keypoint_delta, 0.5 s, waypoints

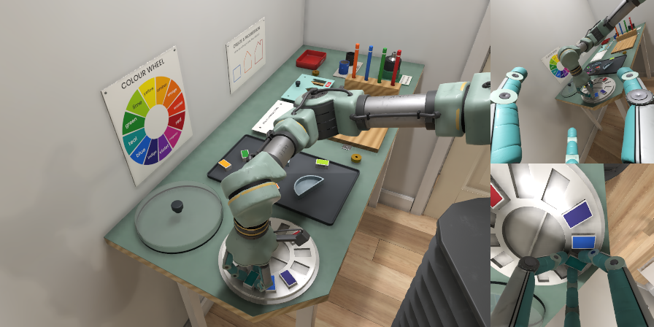R -20 631 387, -3 100 -1, -50 -2 -87, 20, tips 0 -17 146, 17 10 146, -16 9 146. L 51 409 121, -23 7 97, 97 4 23, 142, tips 0 82 147, 71 -41 147, -71 -41 147. Base. Camera 1460, -4 66 75, 100 6 0

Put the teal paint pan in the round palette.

R499475507506499507499499493t500494500i505503500m495503500 L500500500500500500500500500 B500500500
